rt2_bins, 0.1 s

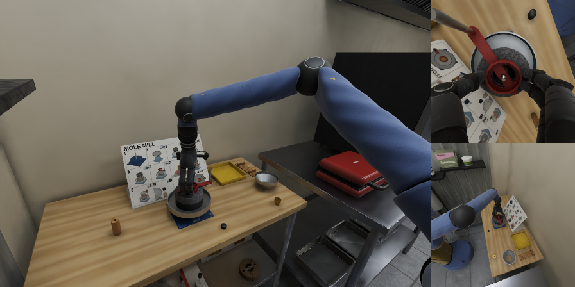R 831 -16 152, -1 -4 -100, -81 59 -1, 72, tips 0 -49 177, 15 45 178, -15 47 178. Base. Camera 146 287 666, 78 -49 -39, -51 -86 5

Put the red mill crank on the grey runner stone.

0 128 126 139 128 128 130 113 128 124 128 128 135 128 128 133 128 128 128 128
